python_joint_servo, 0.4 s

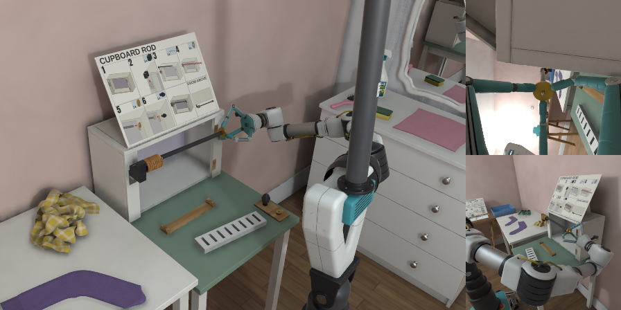R joints 72 65 -90 73 8 74 -94, 639 -252 246, 19 98 5, -38 12 -92, 33, tips 0 -21 166, 21 11 167, -20 11 166. Torso joints 263. Base. Camera -282 939 1133, 49 -68 -54, -79 -61 7
arm.servo_j([1.253, 1.134, -1.577, 1.266, 0.132, 1.285, -1.636])
arm.gripper.move(0.033)
arm.move_thumb(0.000, -0.021, 0.166)
arm.move_index(0.021, 0.011, 0.167)
arm.move_middle(-0.020, 0.011, 0.166)
torso.move(0.263)
base.move(0.000, 0.000, 0.000)

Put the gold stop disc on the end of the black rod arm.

arm.servo_j([1.254, 1.134, -1.577, 1.269, 0.131, 1.282, -1.636])
arm.gripper.move(0.041)
arm.move_thumb(0.000, -0.025, 0.166)
arm.move_index(0.024, 0.014, 0.167)
arm.move_middle(-0.024, 0.013, 0.166)
